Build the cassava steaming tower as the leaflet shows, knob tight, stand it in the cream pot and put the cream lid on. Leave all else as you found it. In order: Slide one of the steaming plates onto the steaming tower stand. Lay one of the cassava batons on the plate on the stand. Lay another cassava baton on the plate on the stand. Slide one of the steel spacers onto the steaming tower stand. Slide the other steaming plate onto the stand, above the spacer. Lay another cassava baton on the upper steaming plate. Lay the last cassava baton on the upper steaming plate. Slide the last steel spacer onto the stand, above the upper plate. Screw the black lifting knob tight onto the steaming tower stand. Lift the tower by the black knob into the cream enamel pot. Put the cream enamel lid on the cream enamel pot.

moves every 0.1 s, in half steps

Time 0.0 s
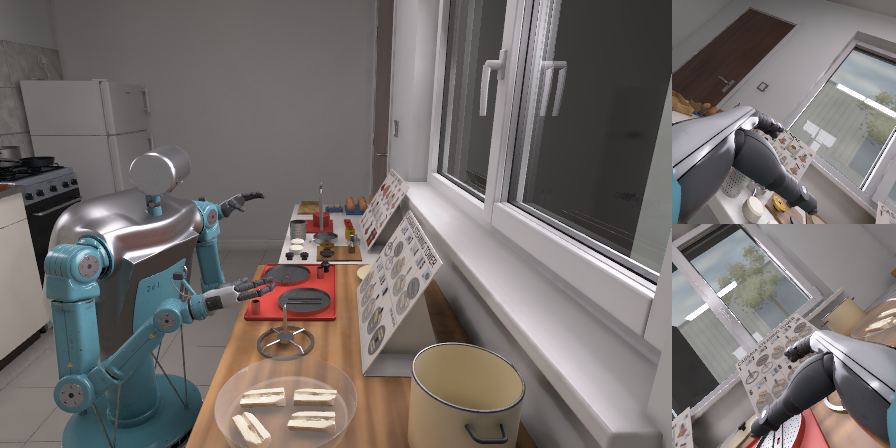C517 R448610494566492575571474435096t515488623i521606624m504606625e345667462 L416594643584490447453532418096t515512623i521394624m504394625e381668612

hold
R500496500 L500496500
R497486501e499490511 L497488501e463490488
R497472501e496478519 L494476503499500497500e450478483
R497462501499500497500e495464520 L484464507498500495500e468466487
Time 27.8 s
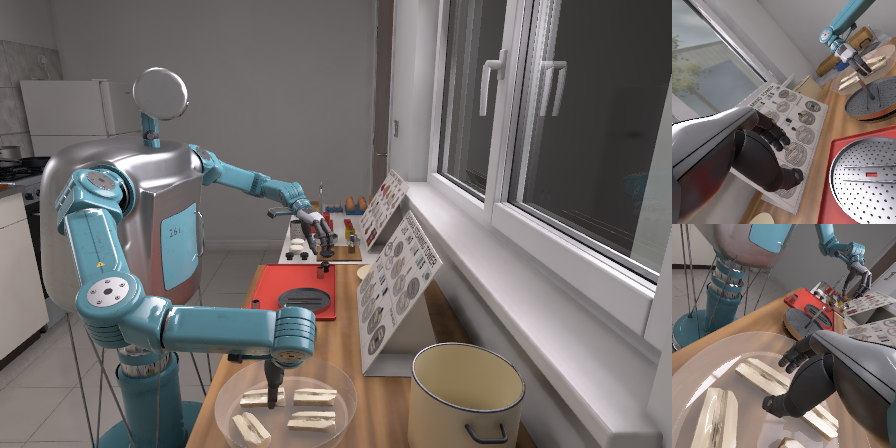C517 R470632417484599501492497600050t515515624i521579625m504579625e415576393 L487603536527590466444544570040t515480624i521426625m504425625e423574631

R496528500
R498516499
hold
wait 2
Rt500506500i500495500m500495500
hold
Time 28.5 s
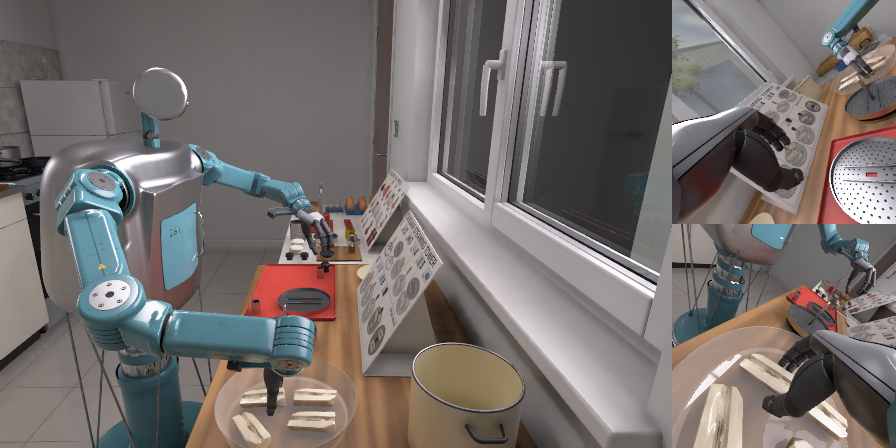C517 R470635417484599501492497600048t515516624i521578625m504578625e414578394 L487603536527590466444544570040t515480624i521426625m504425625e423574631

Ri500495500m500495500
Rt500504500i500495500m500495500
Rt500504500i500495500m500495500
Ri500495500m500495500
Rt500504500i500495500m500495500
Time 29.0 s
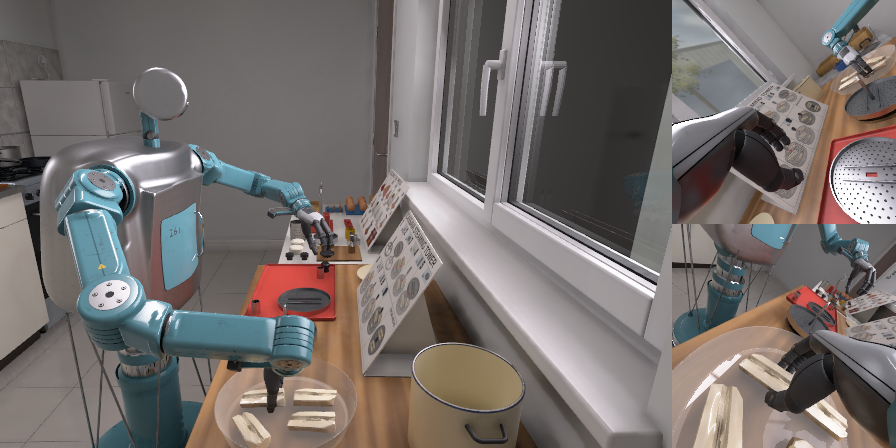C517 R470635417484599501492497600034t515522624i521571626m504571626e414578394 L487603536527590466444544570040t515480624i521426625m504425625e423574631

Ri500498499m500499499
Rt501511498i500494499m500498499
Rt501517495i499490497m500496498
Rt501518495i499489497m500495498
Rt501517496i499487497m500492498
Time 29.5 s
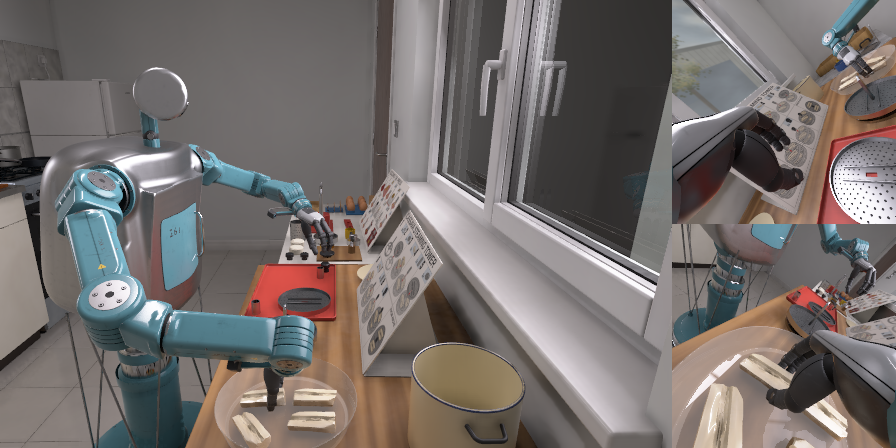C517 R470635417484599501492497600029t515526624i521569625m504570625e414578394 L487603536527590466444544570040t515480624i521426625m504425625e423574631

R500488500i500487497
R499466502
R500440504500502500500e492474482
R502422508500508500500e491466476
R504408514500514500500
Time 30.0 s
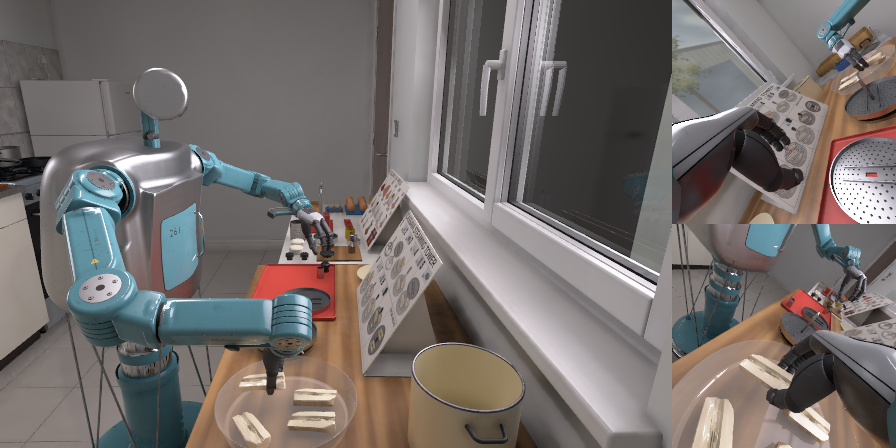C517 R470626418484599501493498600028t515525624i521568625m504568625e413573391 L487603536527590466444544570040t515480624i521426625m504425625e423574631

R504398521500520500500
R503394523500524500500
R503396523502524501500
R505396524502524501500
R505394524502524501500
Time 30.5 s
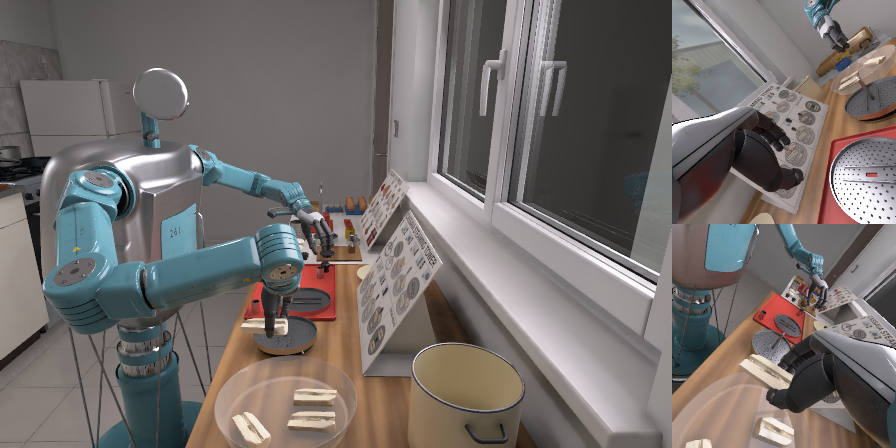C517 R471597424485599504515498599028t515525624i521568625m504568625e411565386 L487603536527590466444544570040t515480624i521426625m504425625e423574631

R503394523500524500500
R503394523500524500500e507460495
R505394524502524501500
R505396524502526501500
R505400528500528500500
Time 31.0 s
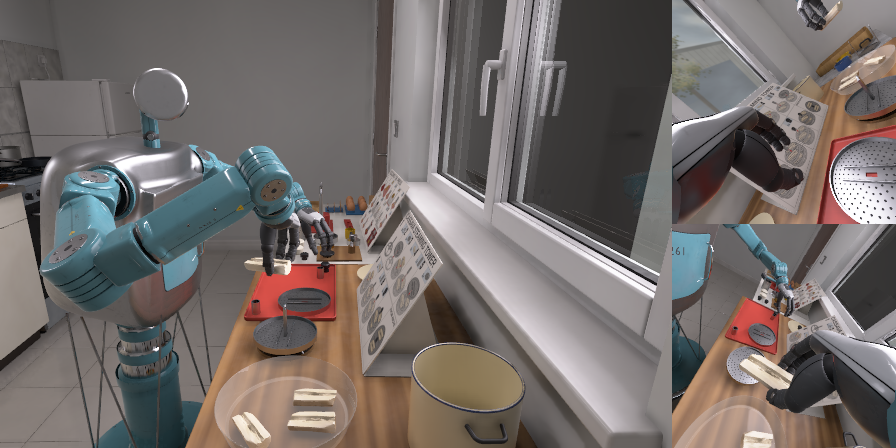C517 R472571429486599507534498594028t515525624i521568625m504568625e413555386 L487603536527590466444544570040t515480624i521426625m504425625e423574631

R506408531500532500500
R505426535500534500500
R504450537503536499500
R505472535503538499500
R505490535500538500500
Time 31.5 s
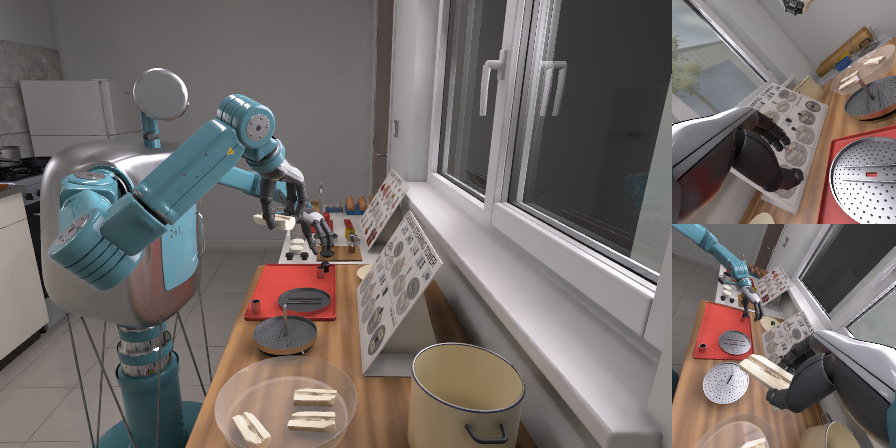C517 R474552439490599512564497577028t515525624i521568625m504568625e416549387 L487603536527590466444544570040t515480624i521426625m504425625e423574631

R507504536500538500500
R507516536500538500500
R505534535500538500500e488504493
R504556537500536500500
R504578534503534499500
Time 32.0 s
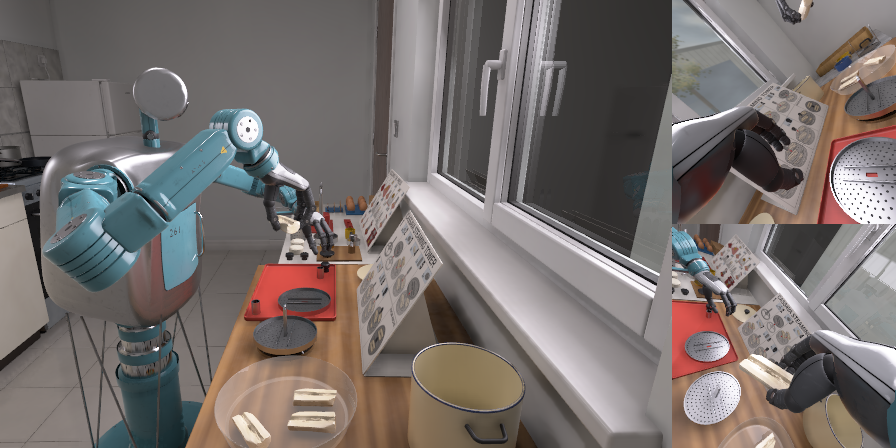C517 R475558449494599514586498551028t515525624i521568625m504568625e415549386 L487603536527590466444544570040t515480624i521426625m504425625e423574631

R506596531503530499500
R506602526500528500500
R504604525500526500500
R501604526500526500500
R501606526500526500500
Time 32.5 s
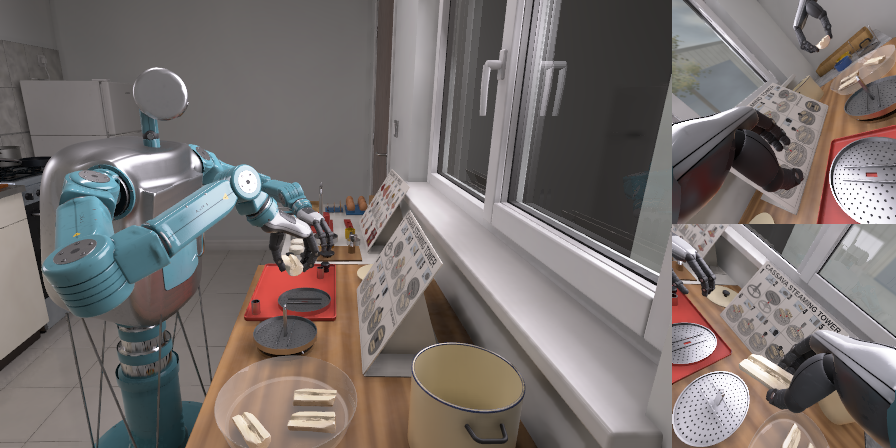C517 R477585456498599516596498527028t515525624i521568625m504568625e412560386 L487603536527590466444544570040t515480624i521426625m504425625e423574631

R504604525500526500500
R504604525501524498500e506548517
R505602524501524498500e508550523
R503600523500524500500e509554528
R503584520498522499500
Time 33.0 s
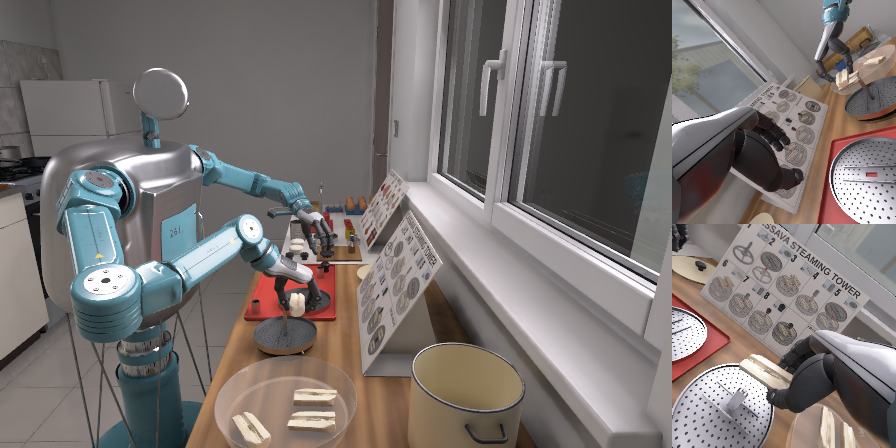C517 R478612463501599516600498504028t515525624i521568625m504568625e414573391 L487603536527590466444544570040t515480624i521426625m504425625e423574631

R501560514498514499500
R501536507500508500500
R501518503500504500500
R501508503500502500500
hold
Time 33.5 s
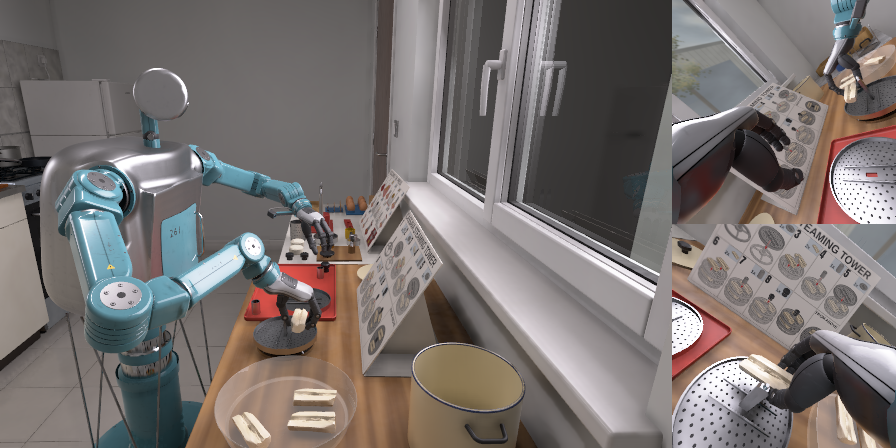C517 R478622465503599516600498496028t515525624i521568625m504568625e415579395 L487603536527590466444544570040t515480624i521426625m504425625e423574631

R500502500
hold
hold
hold
R498502499498502495500
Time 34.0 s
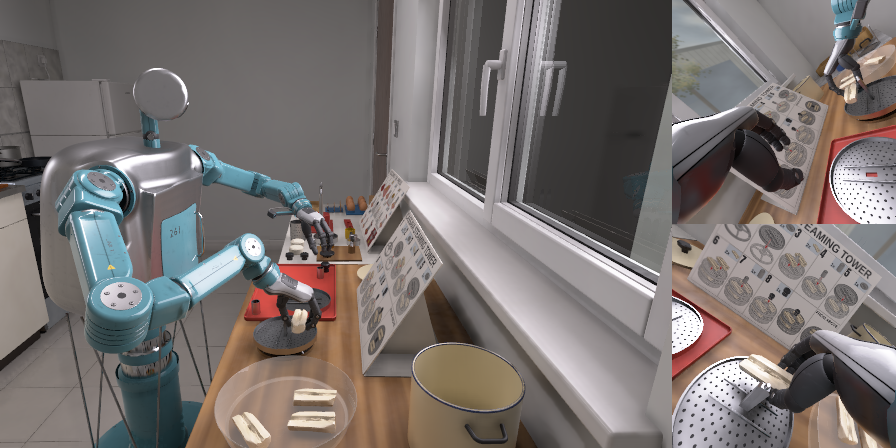C517 R478622465503599516600497496028t515525624i521568625m504568625e415579395 L487603536527590466444544570040t515480624i521426625m504425625e423574631

R496506500500502488500
R496508500501502487500
R496510500501502487500
R496514500501502487500
R496518500501502487500
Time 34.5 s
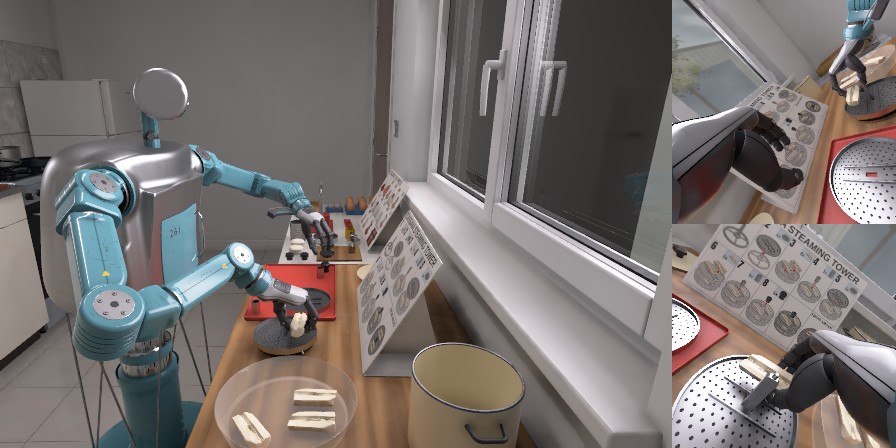C517 R478625465514598516599486495028t515525624i521568625m504568625e411582394 L487603536527590466444544570040t515480624i521426625m504425625e423574631

R498520499
R500520500
R500514500
hold
hold
Rt501508498i500494498m500497499
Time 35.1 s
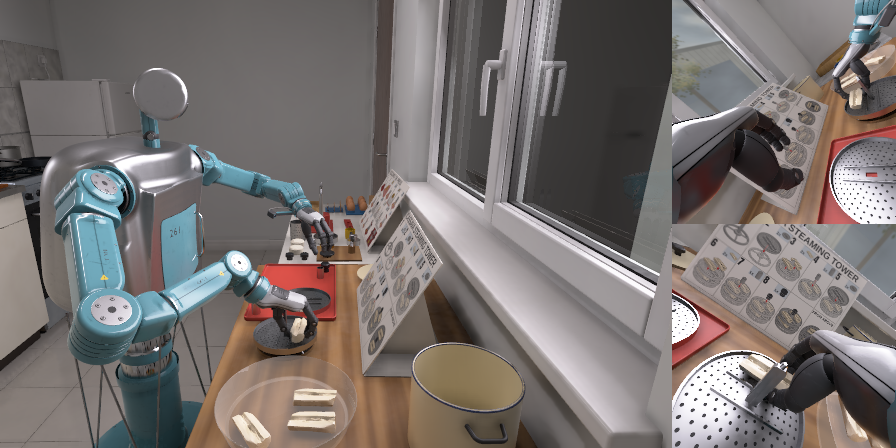C517 R478628465518597516598483494028t515525624i521568625m504568625e409584394 L487603536527590466444544570040t515480624i521426625m504425625e423574631

R500502500500502500500t500499500i500499500m500499500
Ri500501500m500501500
R500496500501500498500t500499500i500502500m500502500
R500478500500498500500t500499500i500502500m500503500
R501458498t500499500i500502500
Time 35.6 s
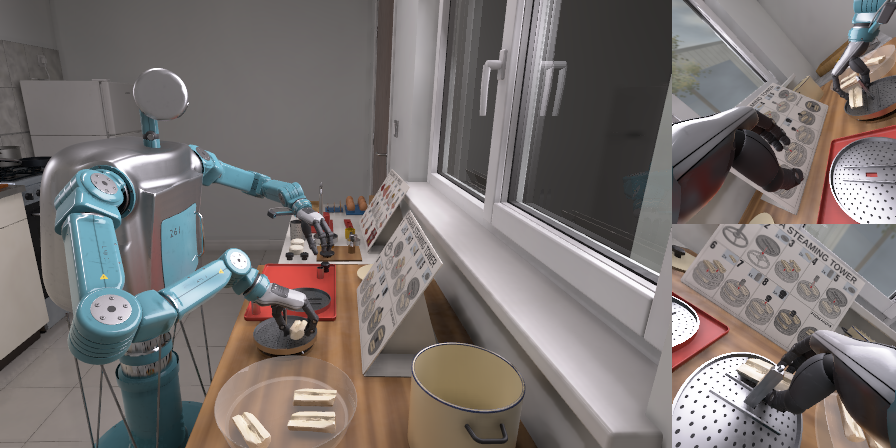C517 R478626465518597516598483494034t515522624i521571625m504571625e409584394 L487603536527590466444544570040t515480624i521426625m504425625e423574631

R503440490496500500500t500499500e515468490
R506434478493500501500e515458486
R512452447481498505500i500501500m500501500
R520478417472498509500
R524494401467500509500
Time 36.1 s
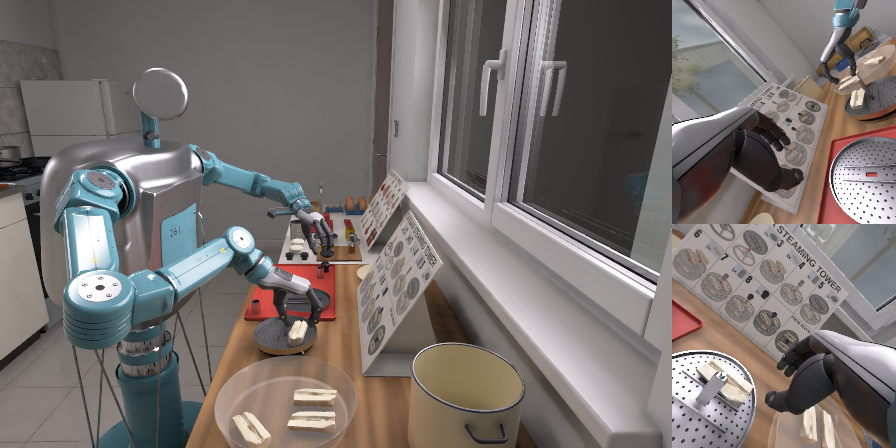C517 R481614451514599500599486497036t515521624i521572625m504573625e411574390 L488603536527590466444544570040t515480624i521426625m504425625e423574631

R525498399466500508500
R524500401465498510500
R524502401465498510500
R523508398465498510500e493476489
R521518402467500509500e495482493
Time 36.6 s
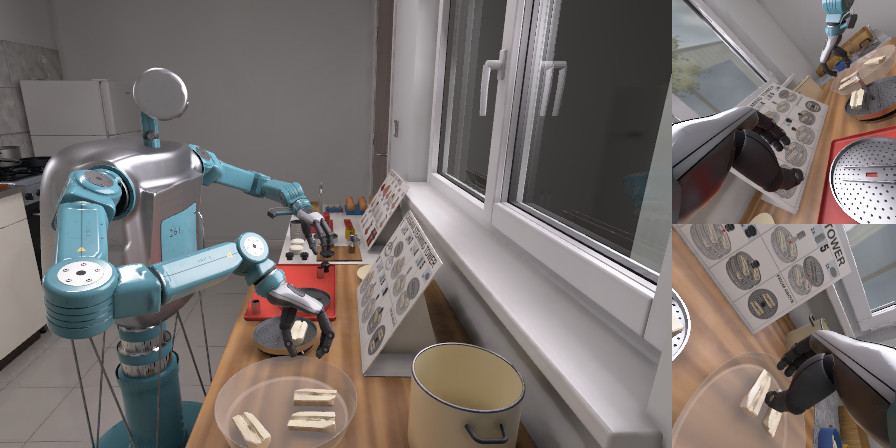C517 R486615423505595469600495502036t515521624i521572625m504573625e408567385 L487603536527590466444544570040t515480624i521426625m504425625e423574631

R521536411470500508500
R517552425474498506500
R513550450482498504500
R506536473489500503500
R502522488
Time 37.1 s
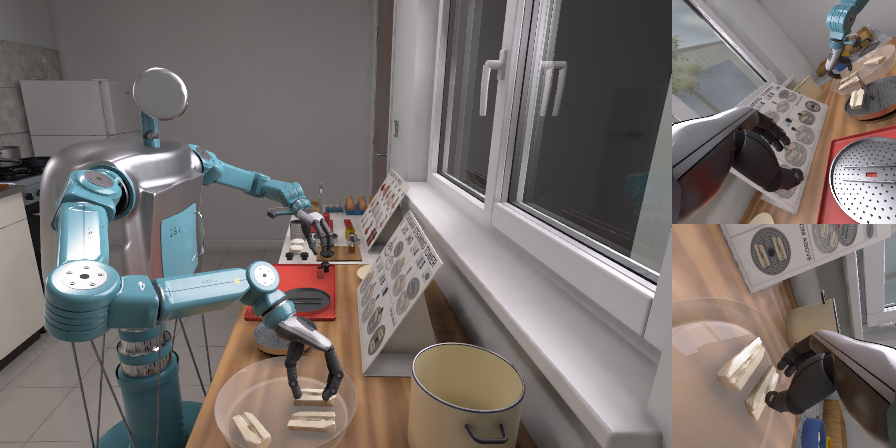C517 R490626408501589454600500502036t515521624i521572625m504573625e408568386 L487603536527590466444544570040t515480624i521426625m504425625e423574631

R501512494
R499506497
R500502500
hold
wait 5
Rt500494500i500505500m501505500
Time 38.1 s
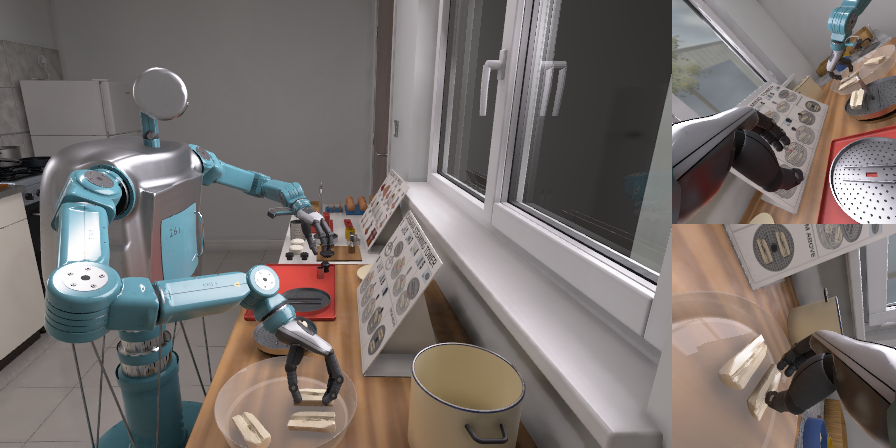C517 R490627408501589454600500502036t515521624i521572625m504573625e407569386 L487603536527590466444544570040t515480624i521426625m504425625e423574631

Rt500489500i500511500m501511500
Rt500484500i500516500m500516500
Rt500482500i500517500m500517500
Rt500483500i500516500m500516500
hold
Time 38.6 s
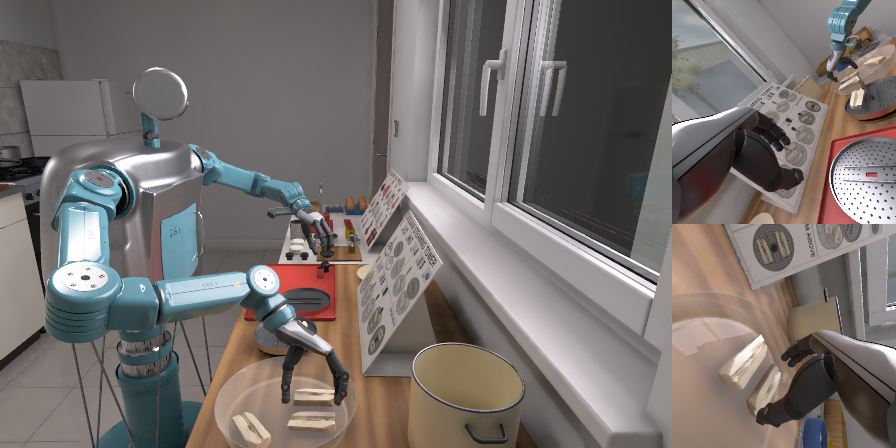C517 R490627408501589454600500502084t515498624i521597626m504596626e407569386 L487603536527590466444544570040t515480624i521426625m504425625e423574631

hold
hold
R499506497
R500518491
R500528484
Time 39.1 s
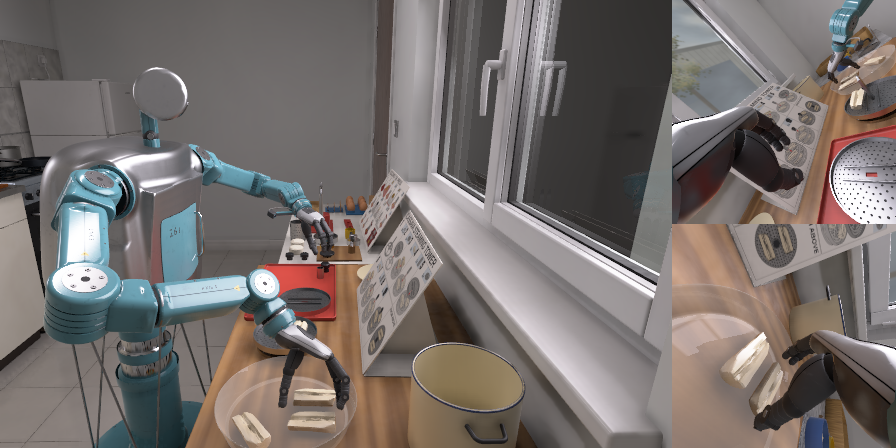C517 R490629406501589453600500502089t515494624i521599626m504599626e407569386 L487603536527590466444544570040t515480624i521426625m504425625e423574631

R500532484
R500532484
R501526487
R500516491
hold
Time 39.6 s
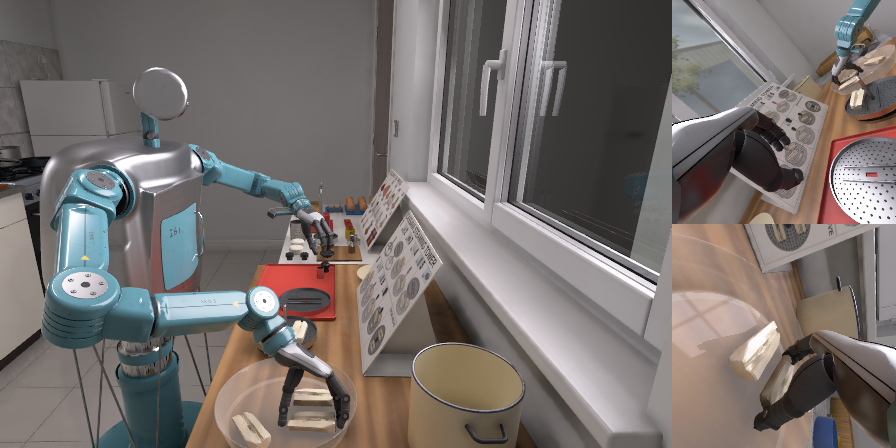C517 R490636403501589454600500502089t515494624i521599626m504599626e406571386 L487603536527590466444544570040t515480624i521426625m504425625e423574631

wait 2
Rt500505500i500496500m500496500
hold
Rt500505500i500496500m500496500
Rt500505500i500496500m500495500
Rt500505500i500496500
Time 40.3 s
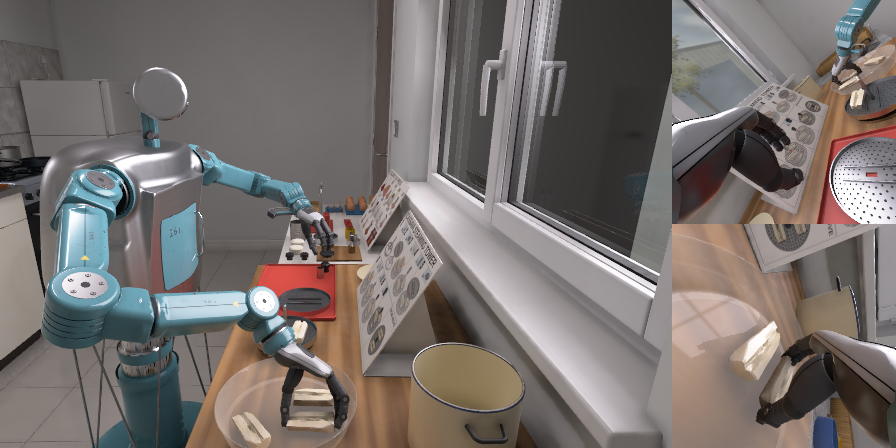C517 R490635403501589454600500502078t515501624i521594626m504593626e406572386 L487603536527590466444544570040t515480624i521426625m504425625e423574631

Rt501500500i500501500m500495500
Rt500507501i500497501m500499500
Rt500514501i500492501m500497500
Rt500521500i500487501m500495500
Rm500493500
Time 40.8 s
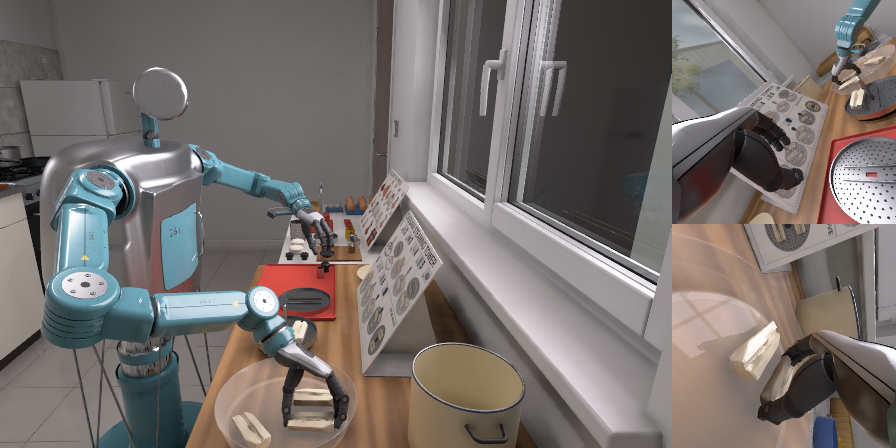C517 R490635403501589454600500502073t515505625i521593626m504593626e406572386 L487603536527590466444544570040t515480624i521426625m504425625e423574631

Rm500493499
Ri499487500m500492499
R500488500
R500466500
R500438500
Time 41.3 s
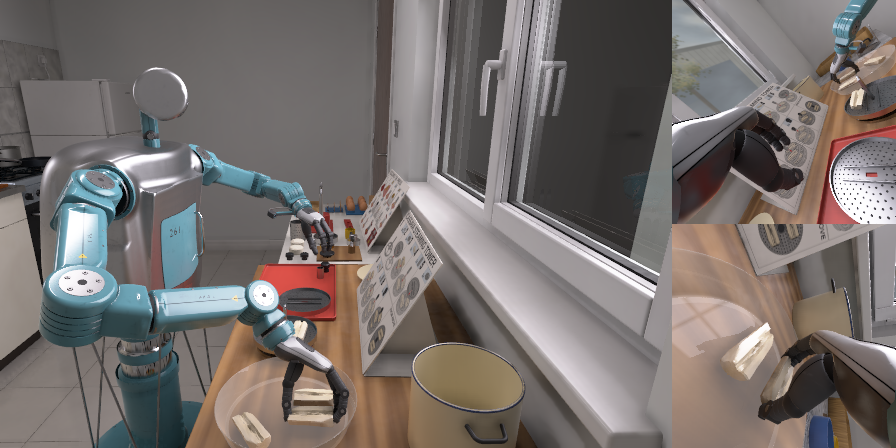C517 R490631403501589454600500502071t515505625i521591626m504591625e406570386 L488603536527590466444544570040t515480624i521426625m504425625e423574631

R500418500
R502402501e501458487
R500392500
R500390500
R500388500
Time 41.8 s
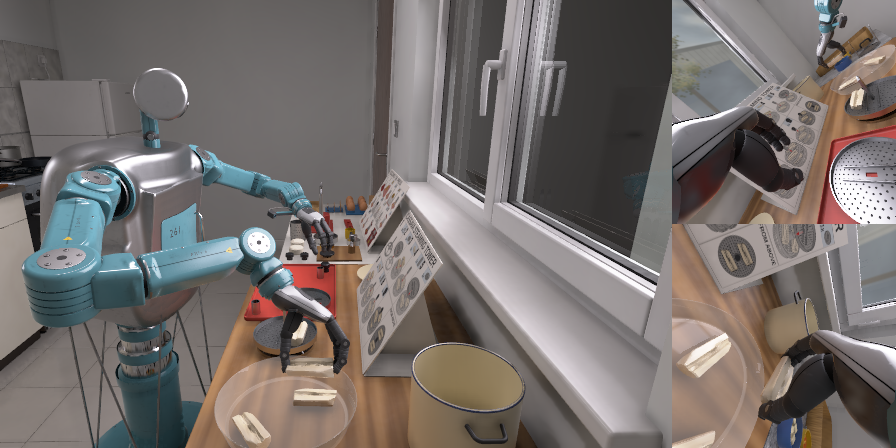C517 R490607403501589454600500502071t515505625i521591626m504591625e405561382 L488603536527590466444544570040t515480624i521426625m504425625e423574631

R498390508499496502500
R491394520499488502500
R483412534500478500500
R476444546500470500500
R473474551500464500500
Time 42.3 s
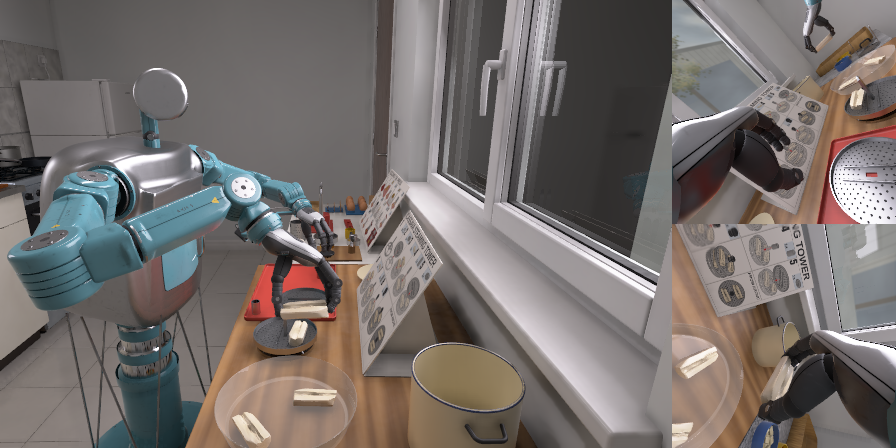C517 R486582411510588454598500521071t515505625i521591626m504591625e405554381 L487603536527590466444544570040t515480624i521426625m504425625e423574631

R473492556500462500500e480488491
R473498556500462500500
R473500556500460500500
R473500556500460500500
R473500556502462501500
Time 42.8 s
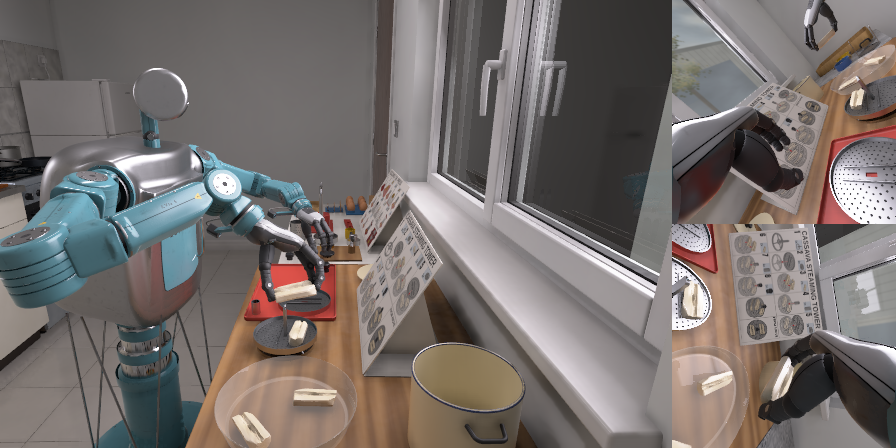C517 R479582426526588460584500554071t515505625i521591626m504591625e400552379 L487603536527590466444544570040t515480624i521426625m504425625e423574631

R471500555502462501500
R471500555500462500500
R473500556500462500500
R474500554502462501500
R474500554502462501500
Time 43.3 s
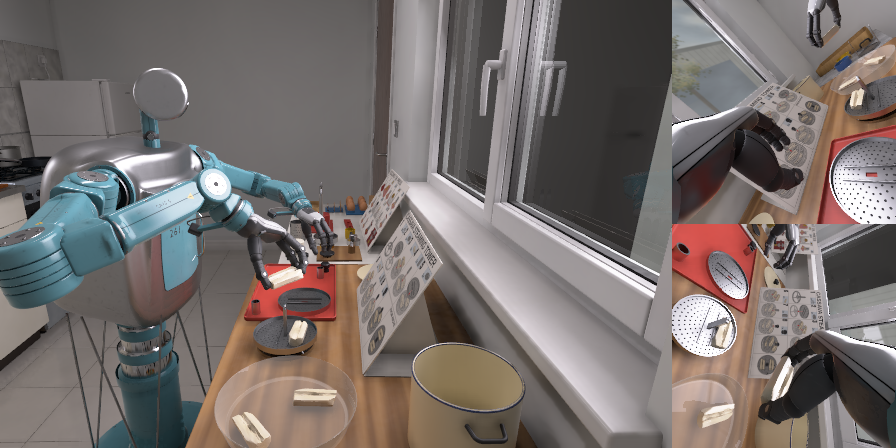C517 R473582440537588470563500577071t515505625i521591626m504591625e399552379 L487603536527590466444544570040t515480624i521426625m504425625e423574631

R474500554500462500500
R473500556500462500500
R474502554499462502500
R474500554501460503500
R474500554502460501500
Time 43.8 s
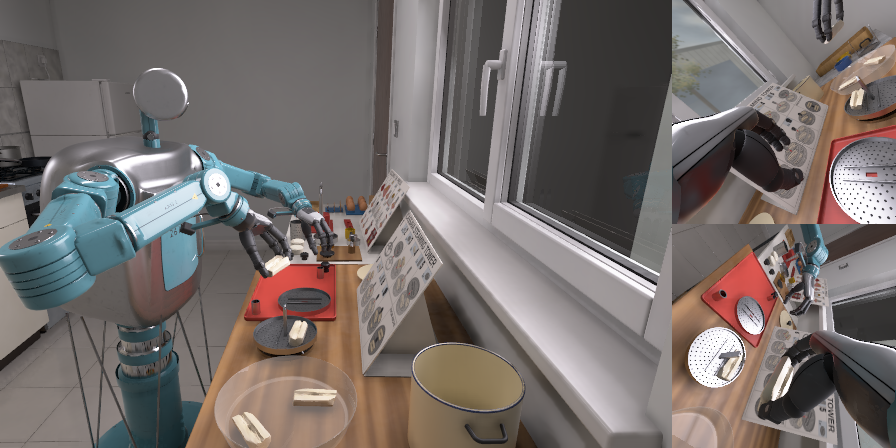C517 R466582456545588486529500596071t515505625i521591626m504591625e402553380 L487603536527590466444544570040t515480624i521426625m504425625e423574631

R474504554502462501500e519502506
R474512554500462500500
R477534549500466500500
R482568540500470500500
R487594527500480500500
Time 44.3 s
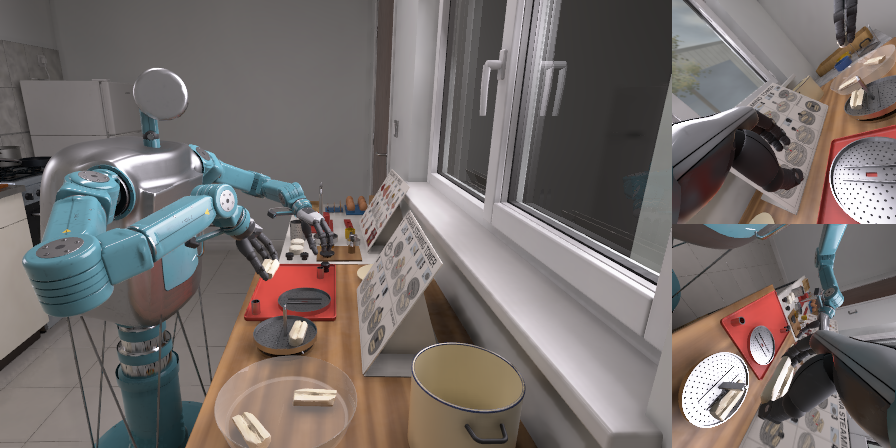C517 R460589469547588499500500600071t515505625i521591626m504591625e407557383 L487603536527590466444544570040t515480624i521426625m504425625e423574631

R492608514500490500500
R498610503
R500606500
R498590499
R497564501
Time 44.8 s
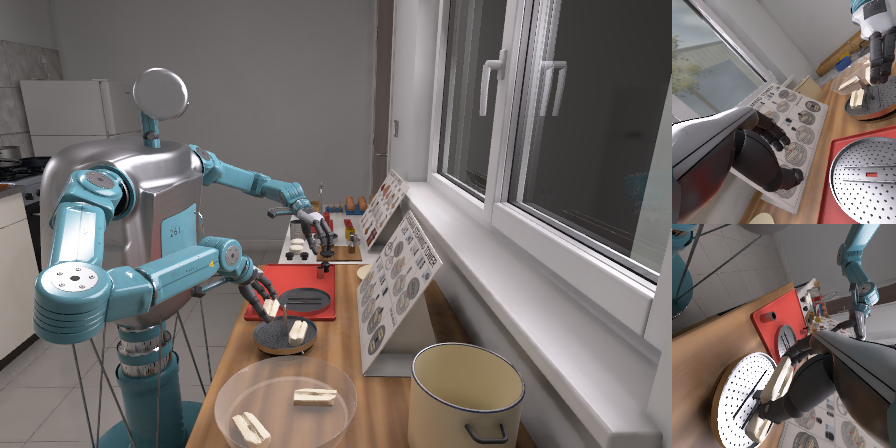C517 R460617471547588502496500600071t515505625i521591626m504591625e405568384 L487603536527590466444544570040t515480624i521426625m504425625e423574631

R500538500
R500520500
R500508500
R500502500
hold
hold
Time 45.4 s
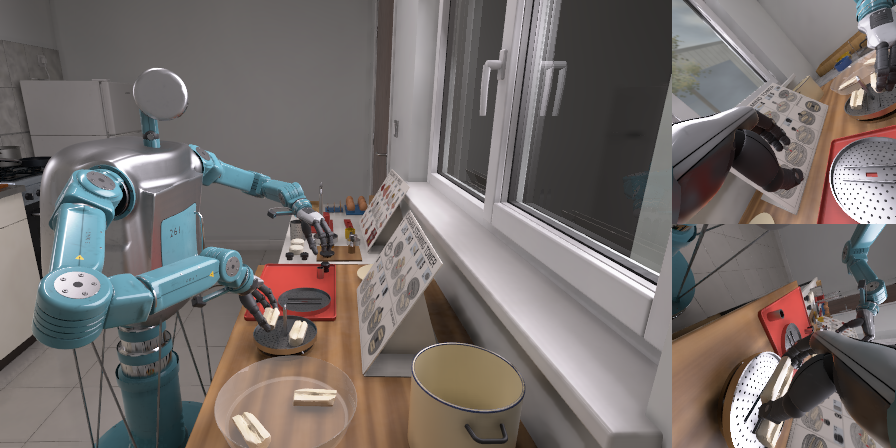C517 R459623471547588502496500600071t515505625i521591626m504591625e404571385 L487603536527590466444544570040t515480624i521426625m504425625e423574631

R500512500502500501500
R500524500t500517499i501489500m500494500
R499528502502502501500
R499526502
R499524502e503502502
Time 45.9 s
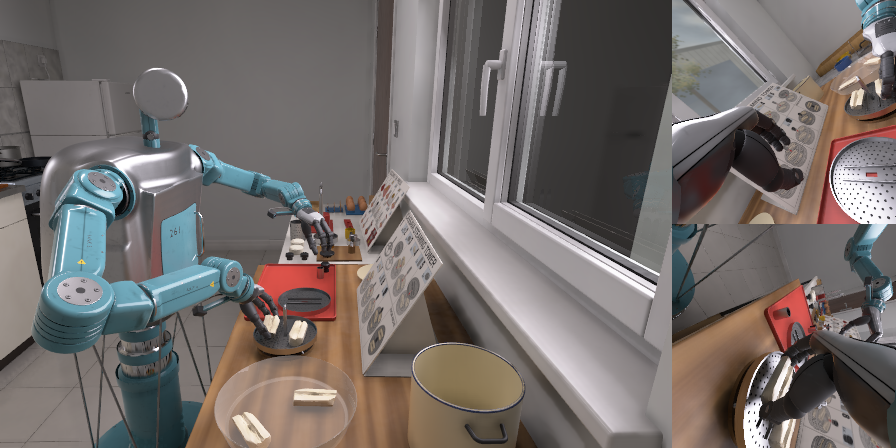C517 R459629471546589502497499600071t514505625i522591625m504591625e403573386 L487603536527590466444544570040t515480624i521426625m504425625e423574631

R500520500e503500502
R501510498e500502500
hold
hold
hold
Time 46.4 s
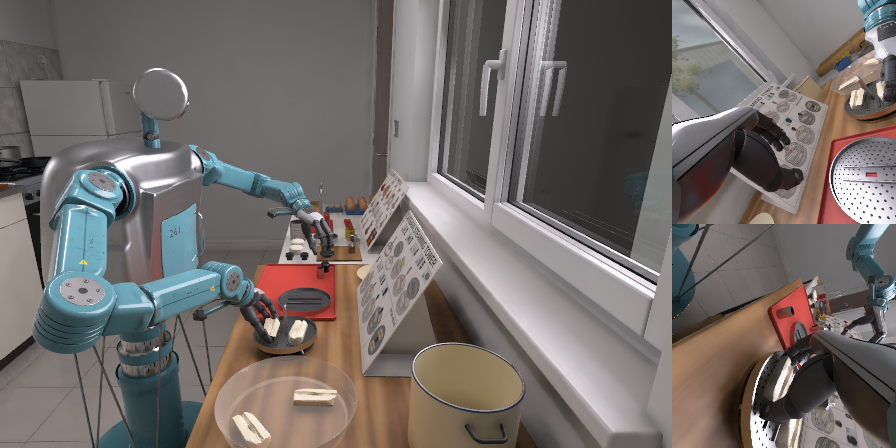C517 R459630471546589502497499600071t514505625i522591625m504591625e404573386 L487603536527590466444544570040t515480624i521426625m504425625e423574631

Rt501508500i500494500m500497500
R500502500499502502500t501500500i500499500m500499500
Rt500499500i500501500m500501500
R500498500500498500500t500499500i500502500m500502500
R501480498t500499500i500502500m500502500
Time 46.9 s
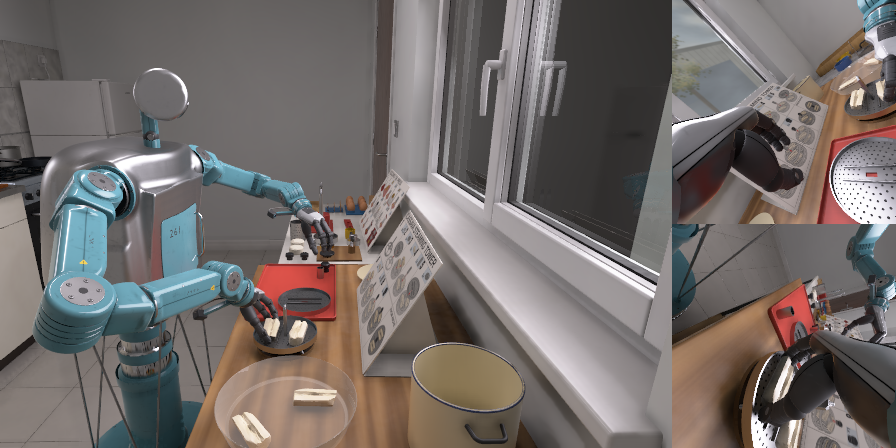C517 R459630471546589502497499600076t514502624i522593625m504593625e404573386 L487603536527590466444544570040t515480624i521426625m504425625e423574631

R500458500t500498500i500503500m500503500
R497438510t500497500i500503500m500503500
R489432524500498504500t500497500i500501500m500501500
R475452552499494511500t501498500
R459478580498488515500i499499500
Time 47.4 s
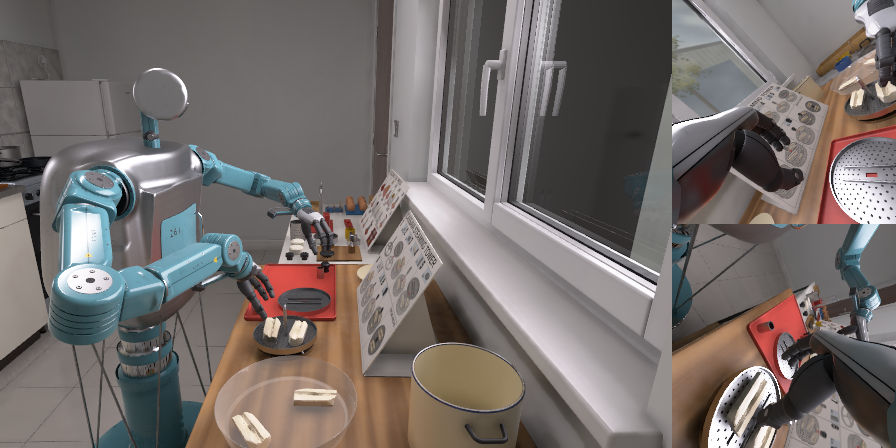C517 R456617476543590503494499600081t514499624i522596625m504596625e408570387 L487603536527590466444544570040t515480624i521426625m504425625e423574631

R451492594498488515500
R450498596498488515500
R449508593498488515500
R456518585499488513500
R468524560499492511500
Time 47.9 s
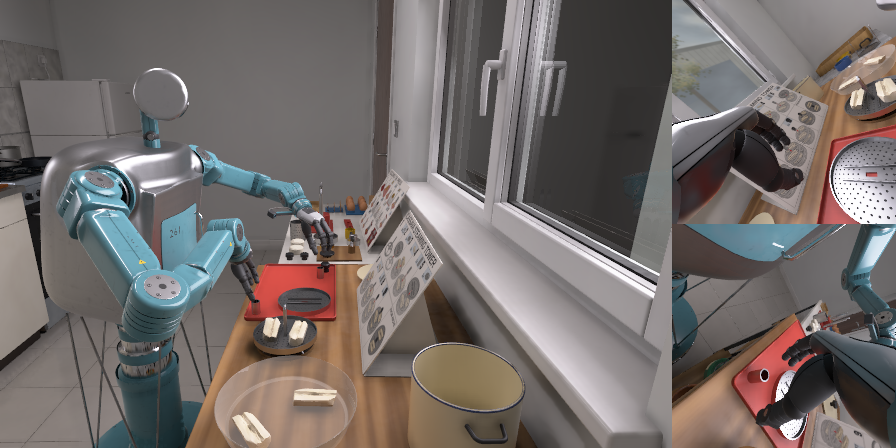C517 R443619502529596506483500598081t514499624i521595625m504595625e425580404 L488603536527590466444543570040t515480624i521426625m504425625e423574631

R481526533499496506500
R492520514501498503500 L500500500
R496510507
R499504502
R500502500
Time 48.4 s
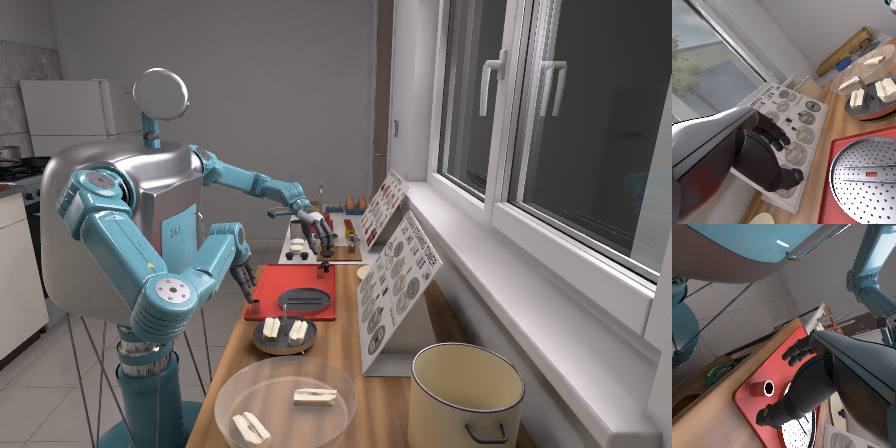C517 R441622505527596506481499598081t514499624i521595625m504595625e427584409 L488603536527590466444544570040t515480624i521426625m504425625e423574631

hold
hold
R500500500t501506500i500494500m500494500
Rt501511500i500488500m500489500
Rt501512500i500487500m500488500
Rt500512500i500488500m500488500
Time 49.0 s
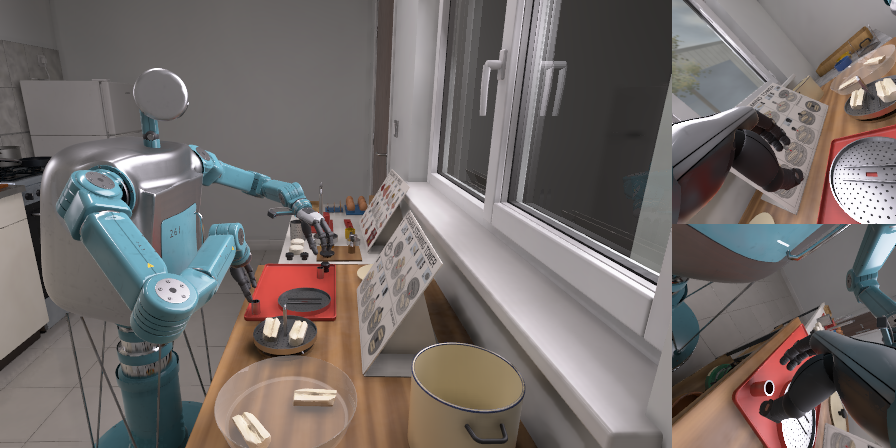C517 R441622505527596506481499598059t515510624i521583625m504584625e427584409 L488603536527590466444544570040t515480624i521426625m504425625e423574631

Rt500511500i500489500m500488500
Rt500509500i500495500m500495500
Rt500502500i500495500m500495500
Rt500502500
Rm500498500
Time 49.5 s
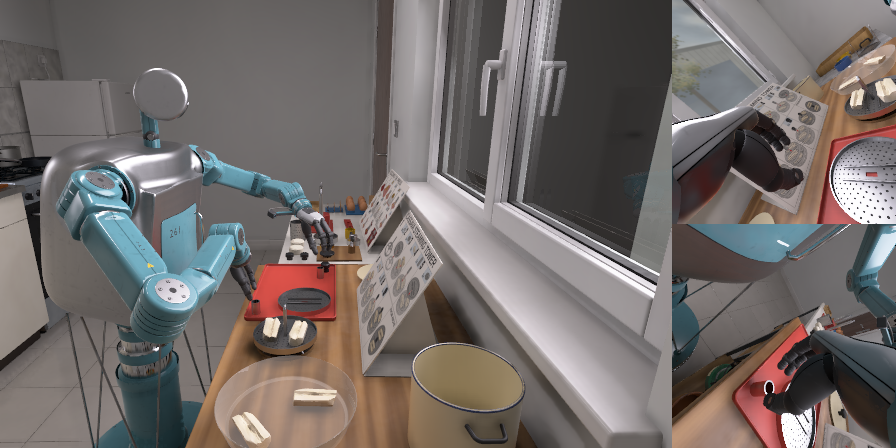C517 R441622505527596506481499598040t515518624i521573625m505574625e427584409 L488603536527590466444544570040t515480624i521426625m504425625e423574631

Rt500508499i500495499m500497499
R502508501t500501500i500499500m500499500
R506522501i500501500
R508532502t500498500
R510534503t500499500
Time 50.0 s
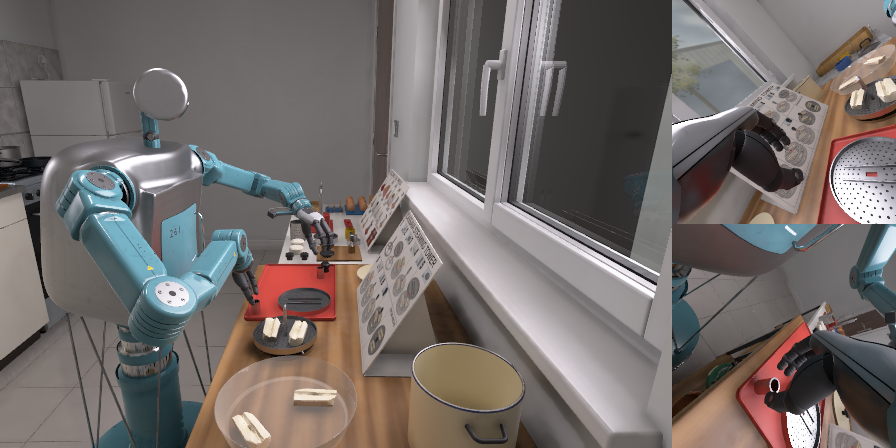C517 R442626506527596506481499598037t515521624i521573625m505573625e426585409 L488603536527590466444544570040t515480624i521426625m504425625e423574631

R508532502
R506526501
R504518500
hold
hold
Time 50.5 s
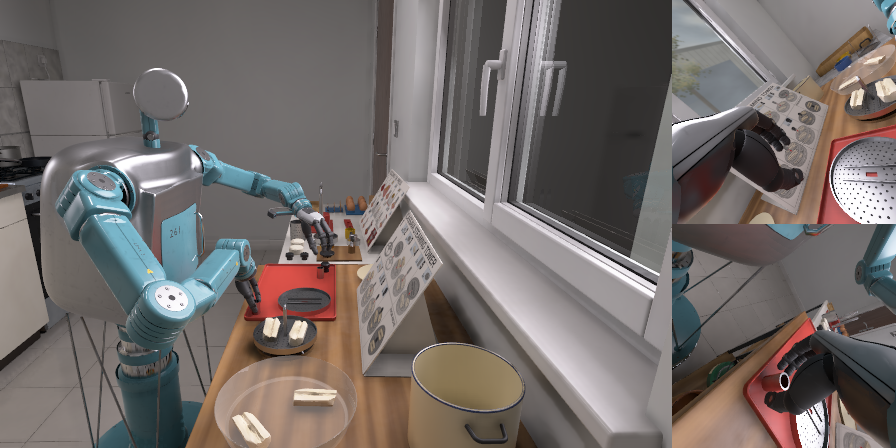C517 R443632506527596506481499598037t515520624i521573625m505573625e424587410 L488603536527590466444544570040t515480624i521426625m504425625e423574631

hold
Rt500505500i500496500m500495500
hold
Ri500496500m500495500
Rt500504500i500496500m500495500
Ri500496500m500495500
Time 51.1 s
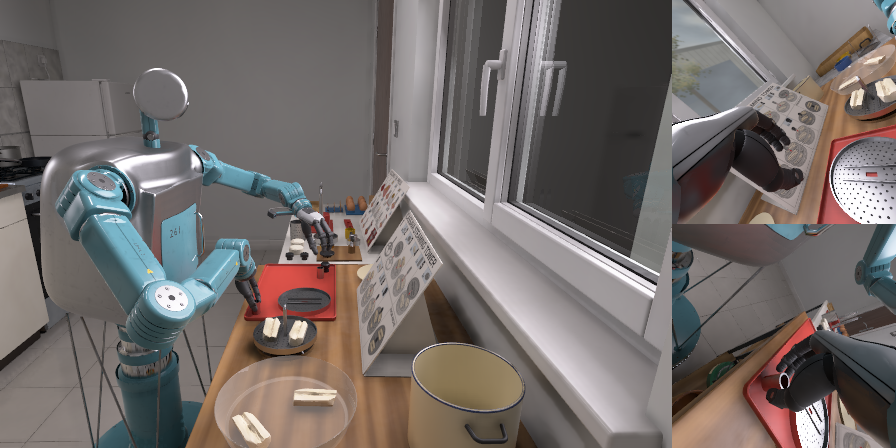C517 R443632506527596506481499598025t515526624i521567625m505566625e424587410 L488603536527590466444544570040t515480624i521426625m504425625e423574631

Rt500504500i500496500m500495500
Rt500504500i500496500m500495500
Rt500504500i500496500m500495500
Rt500499500i500496500m500500499
Ri500495500
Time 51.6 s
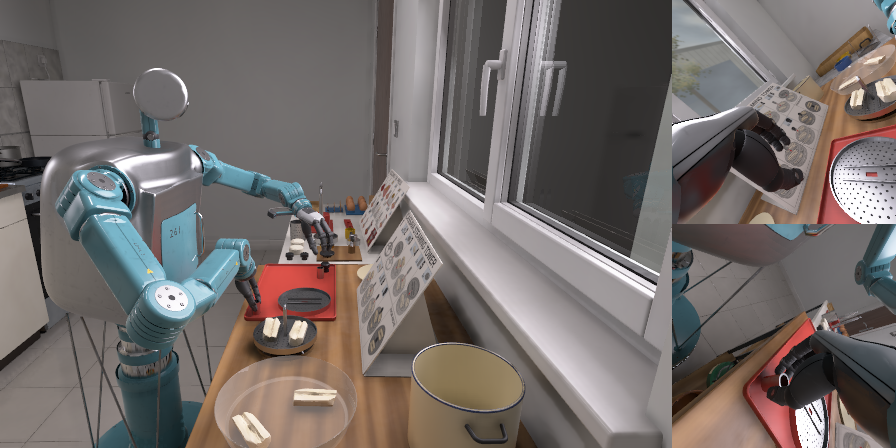C517 R443632506527596506481499598020t515527625i521562625m504562626e424587410 L488603536527590466444544570040t515480624i521426625m504425625e423574631

Rt500505499i500498500m500497499
Rt501513497i500496498m500494499
hold
Rt501514496i500495498m500495498
Ri499493498m500494498
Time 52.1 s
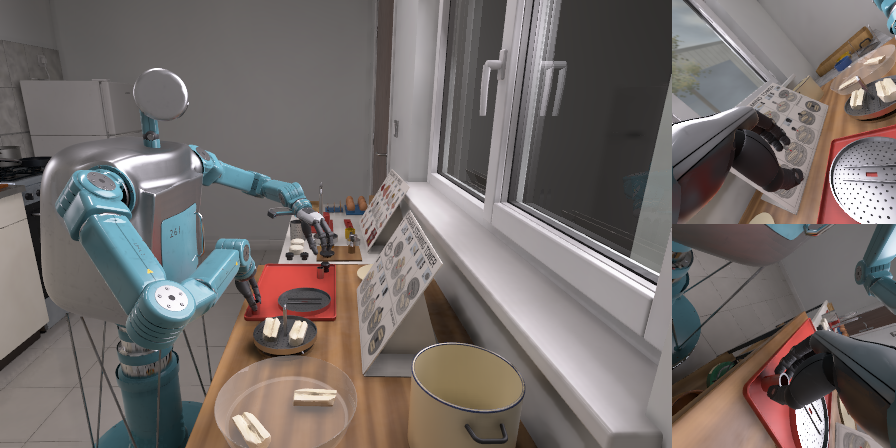C517 R443632506527596506481499598017t516530624i521562625m504561626e424587410 L488603536527590466444544570040t515480624i521426625m504425625e423574631

hold
R500488500
R501470498i500493498e513480498
R505446496500502500500
R509428489500504500500
